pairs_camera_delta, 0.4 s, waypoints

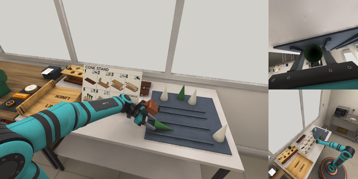R 115 203 831, 80 56 22, 21 -60 77, 55. Camera 700, 1 -79 -61

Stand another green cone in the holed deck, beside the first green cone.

position x=-2 y=-20 z=-12 rotation rx=+0.1 ry=+0.0 rz=+0.0 grip=-4
